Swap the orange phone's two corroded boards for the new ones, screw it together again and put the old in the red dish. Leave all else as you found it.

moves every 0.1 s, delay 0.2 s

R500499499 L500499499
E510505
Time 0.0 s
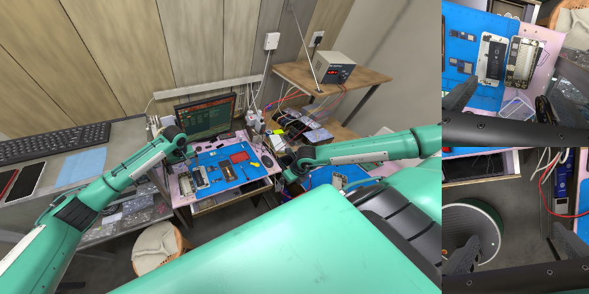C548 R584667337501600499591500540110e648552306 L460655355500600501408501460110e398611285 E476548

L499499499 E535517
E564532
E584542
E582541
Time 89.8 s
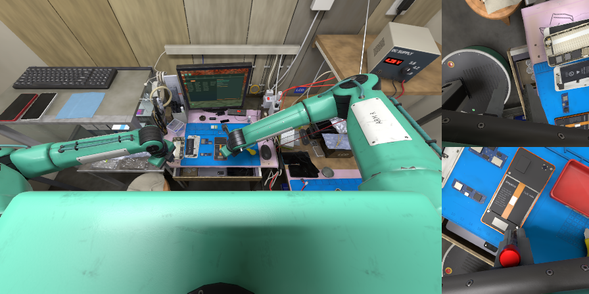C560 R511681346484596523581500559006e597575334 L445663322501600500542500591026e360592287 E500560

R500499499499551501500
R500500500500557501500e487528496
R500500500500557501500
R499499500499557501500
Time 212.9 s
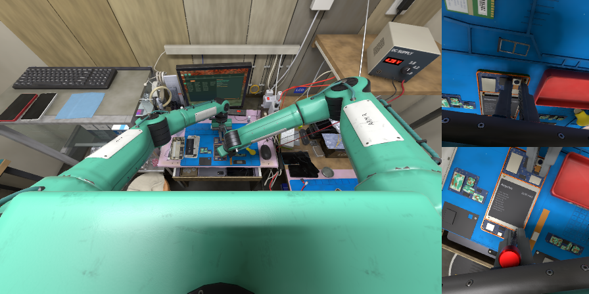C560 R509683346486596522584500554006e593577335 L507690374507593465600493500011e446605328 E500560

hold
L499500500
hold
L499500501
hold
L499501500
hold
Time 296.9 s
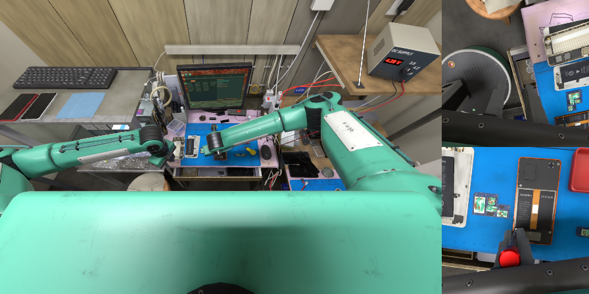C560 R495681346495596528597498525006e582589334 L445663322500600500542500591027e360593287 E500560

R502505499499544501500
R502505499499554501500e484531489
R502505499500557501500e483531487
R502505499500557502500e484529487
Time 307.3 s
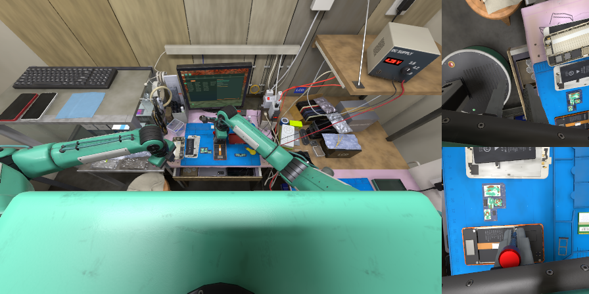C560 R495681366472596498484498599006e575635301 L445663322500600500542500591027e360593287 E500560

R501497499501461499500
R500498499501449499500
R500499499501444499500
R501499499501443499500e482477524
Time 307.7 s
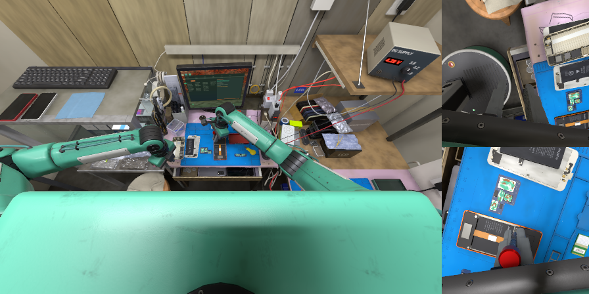C560 R495681366478597485436498577006e574628309 L445662322500600500542500591027e360592287 E500560

R502499499501443499500
R501498499502443499500
R501498499502442499500
R500499499501442499500
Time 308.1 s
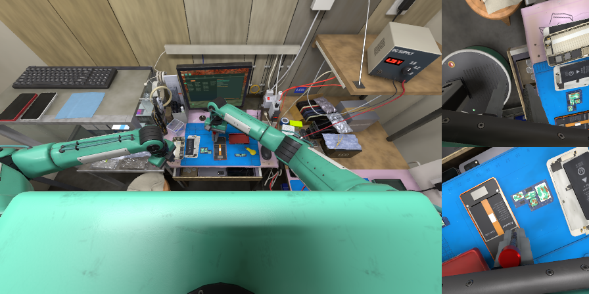C560 R495681366497597476400499505006e567619318 L445662322500600500542500591027e360592287 E500560

R501499499501442499500
R501499499501442499500e490487508
R501499499502443499500
R501499499502443499500
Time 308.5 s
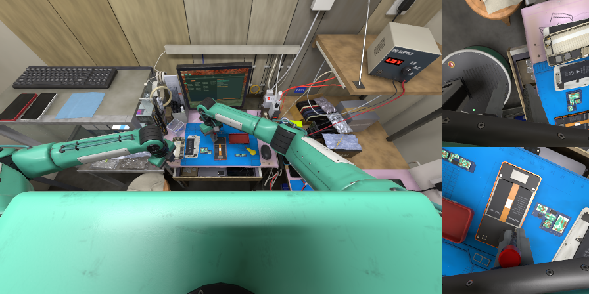C560 R495681366518597484431500428006e562611324 L445662322500600500542500591027e360592287 E500560

R501499499501442499500
R501499500501443499500
R501499500501442499500e514489506
R501499499501442499500
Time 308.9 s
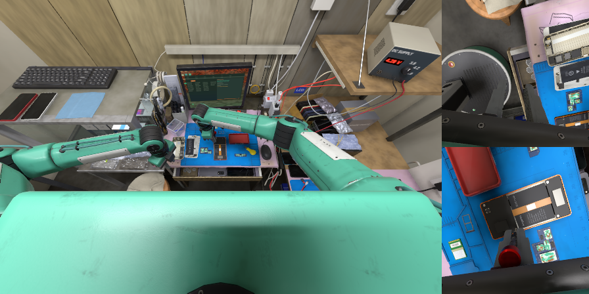C560 R495681366525597504508503400006e565606327 L445663322500600500542500591027e360593287 E500560

R501499499501444499500
R501498499501443499500
R501499499501443499500
R501499499501443499500
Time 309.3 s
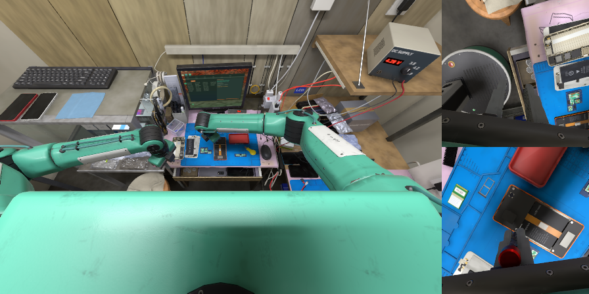C560 R495681366514596523580503440006e573600330 L445663322500600500542500591027e360593287 E500560

R501499499501443499500
R501499499501444499500
R501500499501450499500
R501500499501457499500
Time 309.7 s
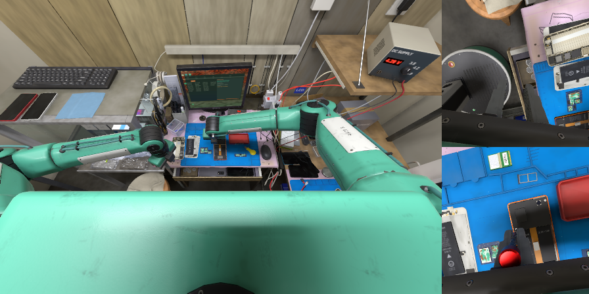C560 R495681366494596528598501518006e583592333 L445663322500600500542500591027e360593287 E500560

R501501499501468499500
R501501499501479500500
R501501499501490500500
hold
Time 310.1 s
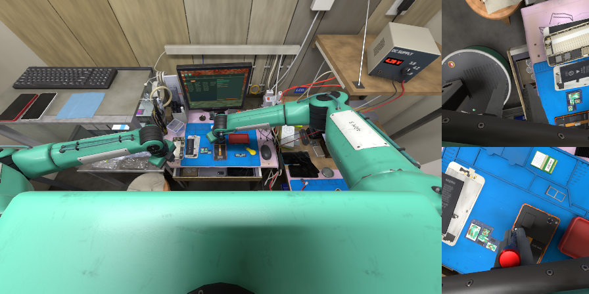C560 R495682366482596523578500563006e586587334 L445663322500600500542500591027e360593287 E500560

hold
hold
hold
hold
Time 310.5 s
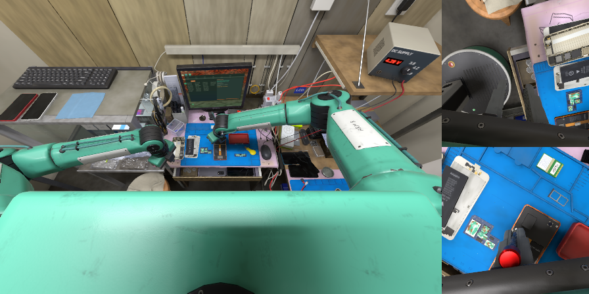C560 R495682366481596523576500565006e587587334 L445663322500600500542500591027e360593287 E500560

R501503499499513500500
R501505499499527500500
R501505498499543501500
R501505499498554501500
R501505499498560501500
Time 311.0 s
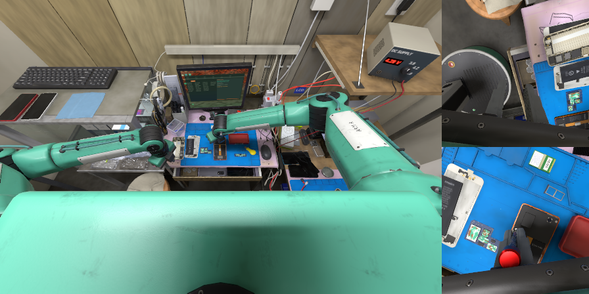C560 R495682366487596526590500544006e584590333 L445663322500600500542500591027e360593287 E500560

R501505499498561501500
R502505499499562502500e475528490
R502505499499562502500
R502505499499561502500
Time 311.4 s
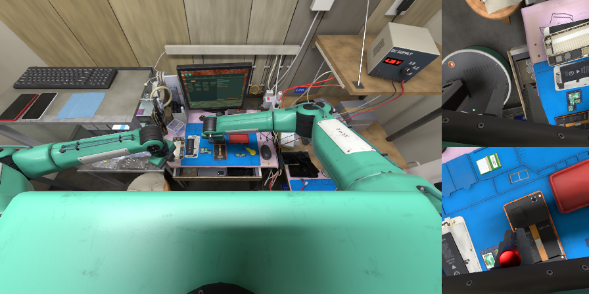C560 R495682366509596526592502461006e575600331 L445663322500600500542500591027e360593287 E500560

R502505499499562502500
R503505499499561501500
R503505499499562501500
R503505499499561501500
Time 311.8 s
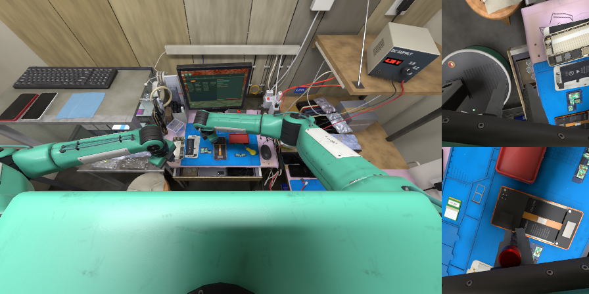C560 R495681366524597510529502404006e565607327 L445663322500600500542500591027e360593288 E500560

R503505498499560501500e491517489
R503505498499562501500e496518488
R503505498499562501500e501517488
R503505498499561501500
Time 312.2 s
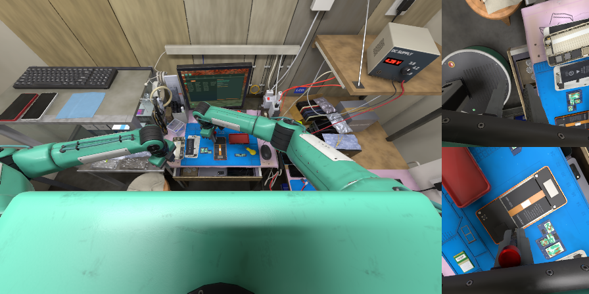C560 R495681366520597487445500417006e562612324 L445663322500600500542500591027e360593288 E500560

R502505498499561501500
R502505497498561500500
R502505497498561500500
R502505497498561501500e516526476
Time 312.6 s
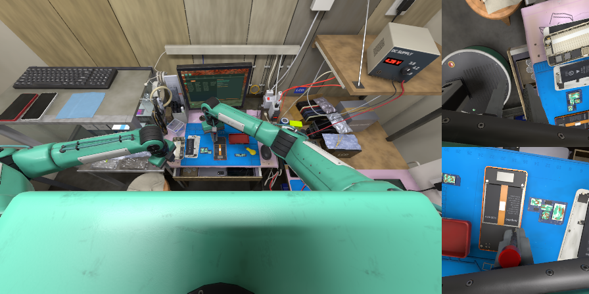C560 R495681366500597476401498489006e566619319 L445663322500600500542500591027e360593287 E500560

R502505497498561501500e515528472
R502505497498562501500e513529470
R502505498498559501500e509527470
R502505498498549501500
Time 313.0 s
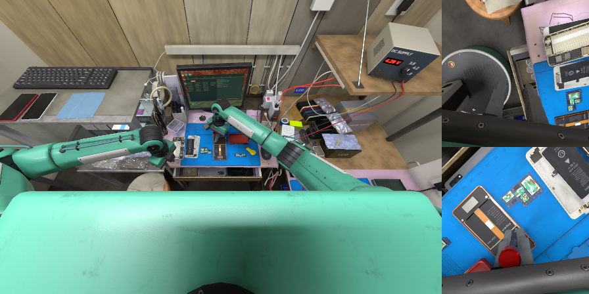C560 R495682366479596484428496569006e574630308 L445663322500600500542500591027e360593287 E500560

R502505498498536500500
R502505498498520500500
hold
hold
